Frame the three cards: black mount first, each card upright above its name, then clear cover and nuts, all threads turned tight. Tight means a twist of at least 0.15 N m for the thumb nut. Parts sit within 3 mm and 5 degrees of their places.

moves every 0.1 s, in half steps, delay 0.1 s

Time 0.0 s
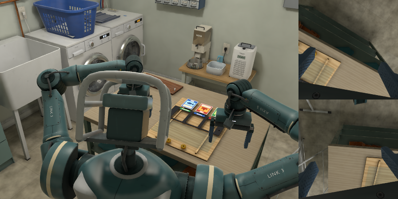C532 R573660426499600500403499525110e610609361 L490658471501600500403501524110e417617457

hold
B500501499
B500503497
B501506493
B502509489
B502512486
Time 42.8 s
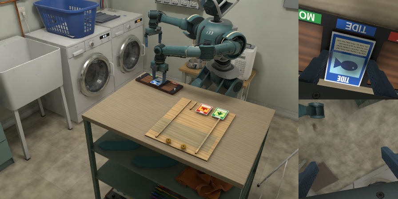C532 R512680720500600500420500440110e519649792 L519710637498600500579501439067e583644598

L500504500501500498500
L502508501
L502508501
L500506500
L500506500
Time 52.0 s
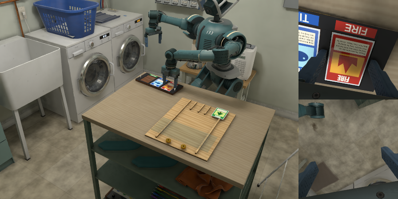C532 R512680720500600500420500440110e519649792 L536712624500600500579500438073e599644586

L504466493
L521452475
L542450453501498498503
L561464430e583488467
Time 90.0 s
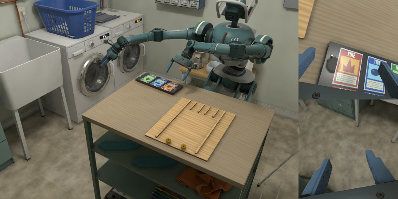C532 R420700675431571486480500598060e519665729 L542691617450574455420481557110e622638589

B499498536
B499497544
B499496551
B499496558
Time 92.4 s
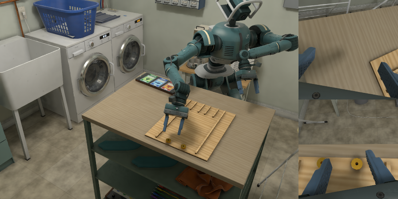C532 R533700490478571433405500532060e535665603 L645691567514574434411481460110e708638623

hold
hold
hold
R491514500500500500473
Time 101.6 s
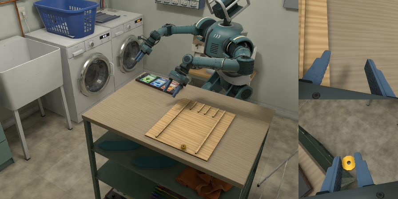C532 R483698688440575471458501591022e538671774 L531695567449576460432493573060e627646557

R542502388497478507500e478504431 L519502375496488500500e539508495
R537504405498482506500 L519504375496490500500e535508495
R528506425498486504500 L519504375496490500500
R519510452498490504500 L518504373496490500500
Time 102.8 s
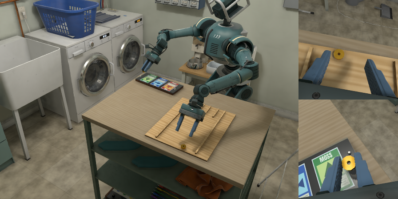C532 R495701656444571457439500580022e533674754 L544700487461572442417500556060e630651556

L500526489
L499514497
hold
L497500501
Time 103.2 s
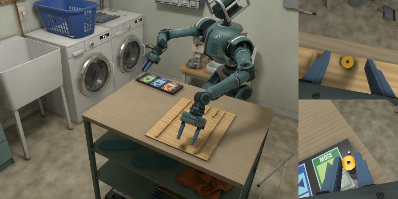C532 R495701656444571457439500580022e533674754 L545705482461571441416500555060e627653556

hold
hold
hold
L495506496498500499473
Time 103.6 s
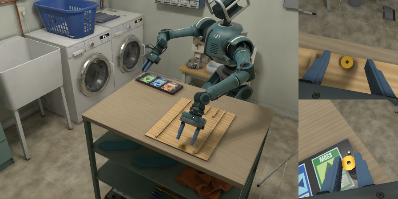C532 R495701656444571457439500580022e533674754 L545705482461571441416500555060e627653556

L492514492
L493522491
L496524494
L498520499
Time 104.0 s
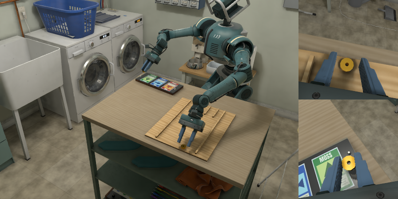C532 R495701656444571457439500580022e533674754 L544709480462571441416501555035e624655557

L501514498
L501508498
hold
hold
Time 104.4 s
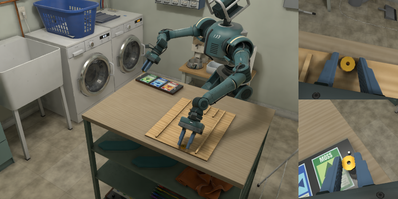C532 R495701656444571457439500580022e533674754 L544711480462571441416501555033e623656557

L500500500499500502482
hold
hold
hold
hold
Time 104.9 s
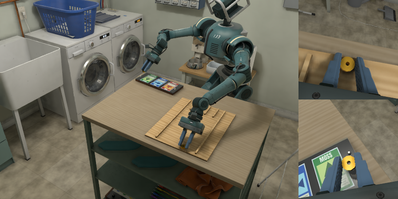C532 R495701656444571457439500580022e533674754 L543711480461570440416500555024e623656557

hold
L501484503
R500500500497500501500 L501464507
R500500500 L501446529503504499500
L499440556503510497500
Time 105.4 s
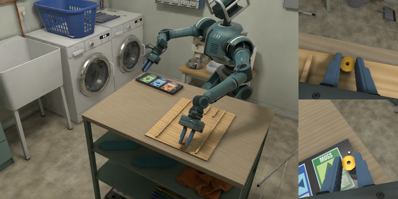C532 R495701656444571457439500580022e533675755 L544708481461570440416500555024e625655557

L503454589503514497500
L505476613503518497500
L504492626503522497500e564498497
L503500632503522497500e548500499
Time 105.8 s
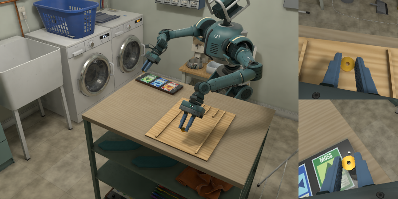C532 R495701656444570457439500580022e533675755 L544698499457572446422501563024e638651555

L505502635503522497500e541504500
L505502635503524497500
L503502634505524498500
L505504633504524500500
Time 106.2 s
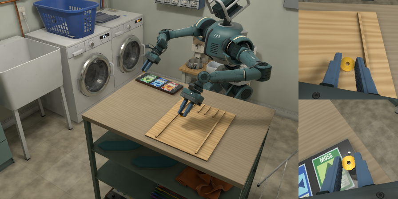C532 R495701656444570457439500580022e533674755 L545698528450574455434501575024e648652555

L505502633503524499500
L505502633503522499500
L503502634502522501500
L503502632501524503500e476490500
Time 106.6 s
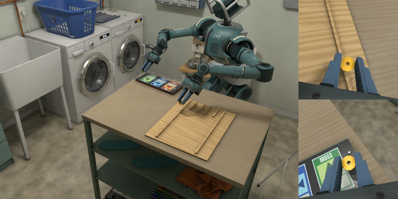C532 R495701656444570457439500580022e533675755 L546698557443575465448500585024e649653555

L506500631501524503500e464480502
L506500631499522502500e450480500
L505502629499522502500e438484502
L504504622501522503500e430484506
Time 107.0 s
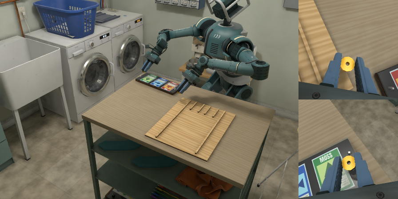C532 R495701656444570457439500580022e533675755 L547698586436573475463500593024e642650555

L504506602500518504500e430484511
L504510580498514504500e436492511
L502516551499508502500e456500505
L501518527502504501500
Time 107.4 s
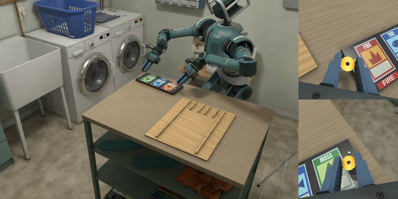C532 R495701656443570457439500580022e533675755 L548699609432571483476500597024e627647557

hold
L501502503500502500500
L500500500
hold
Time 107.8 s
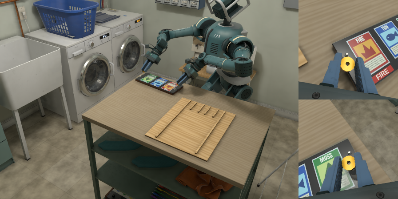C532 R495701656444570457439500580022e533675755 L548702612431571485479499598024e623647557

hold
hold
R490502493 L489502495
R479506484 L477506492
R474510480 L471512492
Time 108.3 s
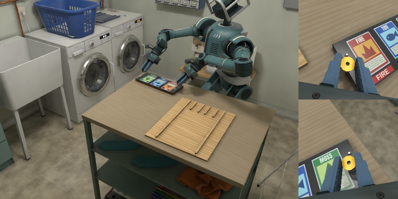C532 R494701656443570457439500580022e533675754 L547702612431571485479499598024e623647557

R475512483 L471514492
R485516489 L483514495
R495518496 L494516499
R498516499 L499516502
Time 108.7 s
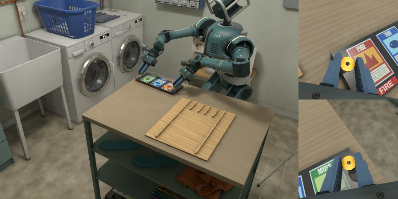C532 R489704652444570457439500580022e532676750 L541705610431571485479499598024e621649558

R500512500 L500512500
hold
R500502500
hold
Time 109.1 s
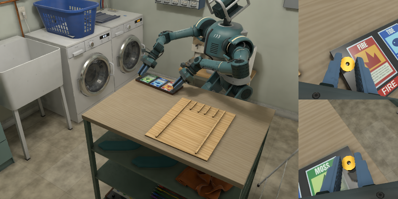C532 R489706652443570457439500580022e533677750 L541707610431571485479500598024e620650558

hold
R500500500500500500518 L500500500500498500516
hold
L500500500500500500500
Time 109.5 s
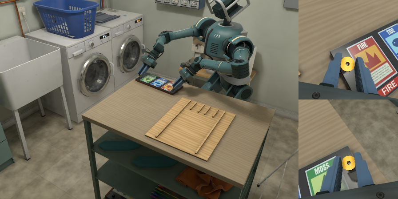C532 R489707652443570457439500580023e533677750 L541707610431571485478500598027e620650558

hold
R500500500503500497500 L500502500500500496500
R500502500513500484500 L501506498505500474500
R500506500522502470500 L503506497510498448500
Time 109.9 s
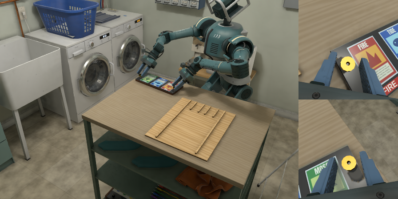C532 R489707652444571457439500580040e533677750 L541707610432572485478500598040e619650558

R503506503529502458500 L504506500514498432500e454484519
R507506505537500451500 L507506503516500422500e442502523
R507502503537500451500 L509506504517500431500
R506502501533500455500 L507502505513500451500
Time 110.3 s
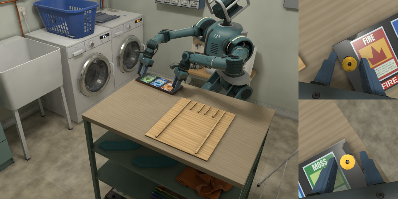C532 R489708653468592476440500580040e531670737 L542709610473596493477501597040e610646562

R506502502528500460500 L503502503509488469500
R504502502522500470500 L500502500505448485500
R499504502514488482500 L501502498500414496500
R499502502508448492500 L502500501500400500500
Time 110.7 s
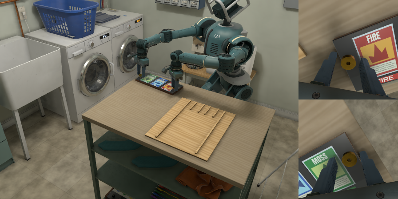C532 R491708653497600497439500580040e534662717 L543709611500600500461500592040e603646566

R499500502501412498500 L500500500500398500500e499492502
R497500501500398500500 L500500500500398500500
R497500501500396500500 L500500500499398502500
R500500500498394499500 L500500500500398500500
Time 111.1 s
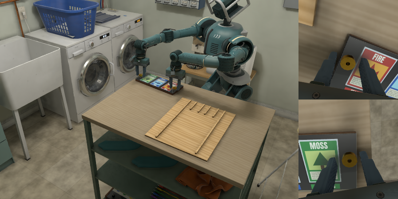C532 R490709653500600501406500535040e535661713 L543709611500600500408500540040e602645566

R500500500498394499500 L500500500500398500500e499492502
R497500501498394499500 L500500500498398499500e498480506
R500500500498394499500 L500500500498412499500
R500500500498394499500 L500500500500450500500
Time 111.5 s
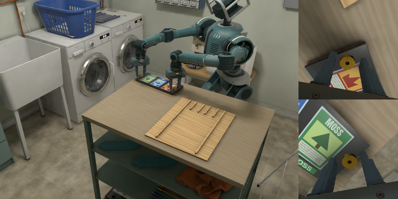C532 R490709653500600501410500457040e535660713 L543709611500600500407500464040e602643567

R500500500498396499500 L500500500
R500500500500396500500 L500500500500498500500
R500500500500394500500
R501500498498394499500
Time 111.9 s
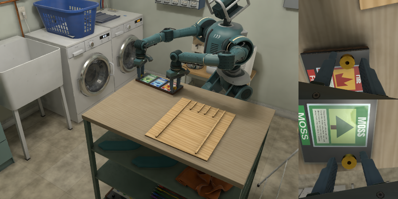C532 R490709653500600500468500405040e535659714 L543709611500600500417500444040e602643567

R500500500498396499500
R500500500500396500500
R500500500500408500500
R500500500500448500500
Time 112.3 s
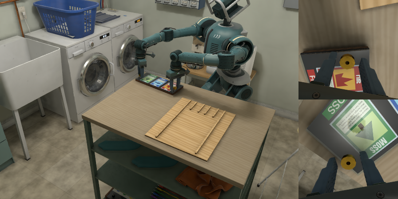C532 R490709653500600500546500411040e535659714 L543709611500600500417500444040e602643567

R500500500500484500500
hold
hold
R498498499 L502498501
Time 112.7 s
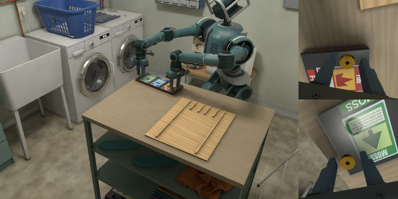C532 R490709653500600500565500424040e535659714 L543709611500600500417500444040e602643567

R496498500498508499475 L502496501500508500476
R498500499498548499500 L502498501502550501500
R500500500501592498500 L500500500502592501500e503502497
R500500500503612499500 L501500498500612500500
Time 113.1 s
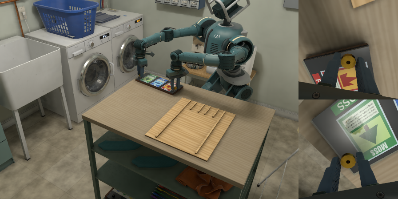C532 R490709653500600500544499410025e535659714 L543709611500600500406500467024e603643567

R500500500502616501500 L500500500500616500500
R500500500502616501500 L500500500500616500500
R500500500502616501500 L500500500500616500500e500500500
R500500500502616501500 L500500500500616500490
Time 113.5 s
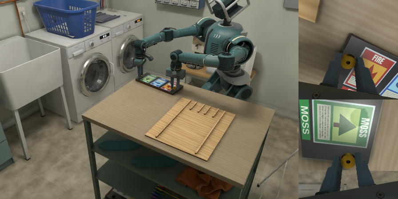C532 R490709653501600500460500409024e535659713 L543709611500600500414500551023e603644566

R500500500502616501500 L503500499500616500500
R500500500502614501500e502512496 L503500499500616500500
R502500501502616501500 L503500499501618498500
R502500501500616500500 L501500498501616498500
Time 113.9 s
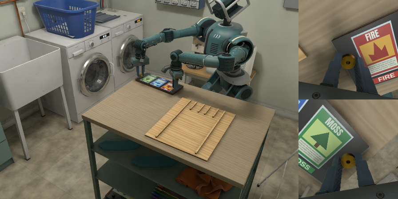C532 R490709653500600500404500473023e535660713 L543709611500600500485500599023e603645566

R500500500500616500500 L501500498500614500500
R500500500503616499500 L501500498502616501500e503498499
R499500502503610499500 L501500498502612501500
R499500502502582501500 L501500498500584500500
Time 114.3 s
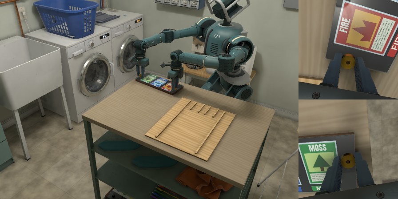C532 R490709653501600500418501557023e535661713 L543709611500600500567500574023e603646566

R499500502500554500500 L501500498500552500500
R499500502500542500500 L501500498500540500500
R500500500502538501500 L501500498498538499500
R500500500502538501500 L501500498498538499500
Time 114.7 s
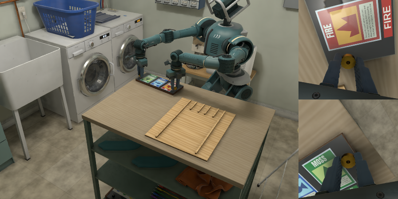C532 R490709653501600499448501586023e535661713 L543709611499600500592500540023e603647566

R499502502502544501500 L501500498500544500500
R499502502502570501500 L501500498501570498500
R499502502502598501500 L501500498500598500500
R499502502502612501500 L500500500500614500500e500500500
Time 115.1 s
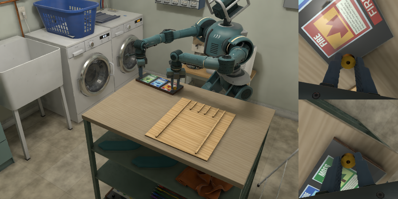C532 R490709653500600499492501600023e535662713 L543709611500600500600500496023e603648566

R500502500503616499490 L500500500500616500500
R500502500503616499500 L500500500500616500500
R500502500503616499500 L498500499500616500500
R500502500502616501500 L498500499500616500500e500498500
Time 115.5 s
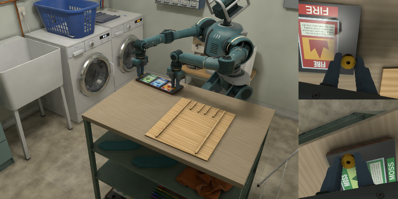C532 R490709653500600500571500570022e535662713 L543709611500600500560500420023e603649566

R500502500502616501500 L498500499500616500500
R500502500503614499500 L497500501500616500500
R501502498503606499500 L497500501500608500500
R500502500500560500500 L499500502500560500500
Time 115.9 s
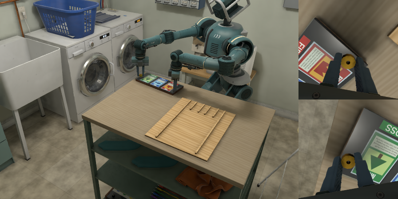C532 R490709653501600500600499491022e536663712 L544709611500600500477500403023e603650565

R498502499500502500511 L499500502500502500510
R498502499500444500500 L499500502500444500500e500496500
R498502499498402499500 L500502500500402500500
R501500498498384499500 L500500500500384500500e503492499
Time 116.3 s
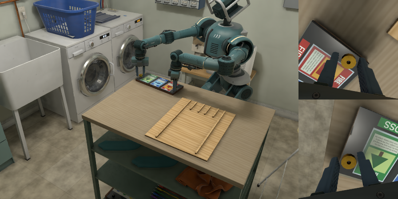C532 R490709653501600500600499503033e536663712 L543709611500600500490500401033e603650566

R501498498497382501500 L500500500500382500500
R500498500497382501500 L500500500500384500500
R499500502498382499500 L500500500500382500500
R500500500498382499500 L500500500500382500500e499492502
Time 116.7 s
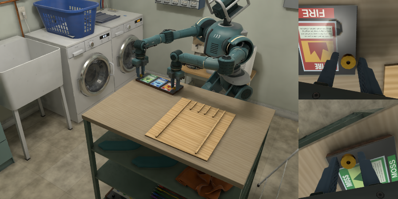C532 R490709653500600500560500580033e535662713 L543709611500600500571500429033e603649566

R501500498498382499500 L500500500500382500500
R500500500498382499500 L500500500500382500500
R500498500498384499500 L500500500498382499500
R500498500497382501500 L500500500498382499500e497492503
